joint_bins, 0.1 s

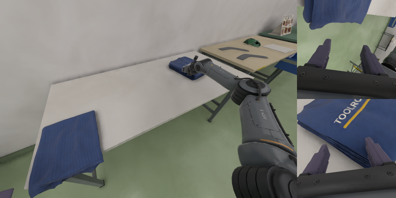R joints 102 75 -110 54 -35 -21 -66, 570 -864 871, 51 -66 -55, -78 -62 1, 78. L joints 115 55 -116 83 -67 65 -66, 501 266 907, -20 -76 -62, -16 -60 79, 65. Torso joints 197. Base. Head -43 46. Camera 219 -56 1332, 51 -48 -72, -68 -73 0

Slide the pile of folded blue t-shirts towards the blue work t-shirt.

129 131 129 137 124 124 129 214 128 128 128 128 128 128 128 176 128 128 128 128 128 128
